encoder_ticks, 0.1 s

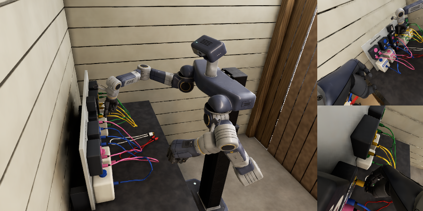R joints 27 97 -86 68 77 -98 144, 613 -183 247, 30 36 -88, -12 -90 -41, 2, tips 15 38 126, 24 55 126, 7 55 127, -10 40 66, -21 39 59. L joints 88 80 -34 84 108 -105 -20, 367 439 407, 12 -25 -96, -88 43 -22, 12, tips 15 -28 124, 16 -66 125, 6 -44 75, -10 -40 66, -21 -39 59. Torso joints 607. Base. Camera 602 1031 1014, -23 -83 -51, -97 25 2
2358,3152,1070,2820,2925,931,3683,2,15,38,126,24,55,126,7,55,127,-10,40,66,-21,39,59,3052,2953,1660,3008,3273,854,1821,12,15,-28,124,16,-66,125,6,-44,75,-10,-40,66,-21,-39,59,607,0,0,2048

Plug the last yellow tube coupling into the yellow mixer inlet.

2357,3151,1070,2818,2925,932,3683,0,19,71,110,20,38,119,5,38,117,-10,40,63,-21,39,57,3052,2953,1659,3007,3273,855,1820,12,15,-28,124,15,-66,125,6,-44,75,-10,-40,66,-21,-39,59,607,0,0,2048
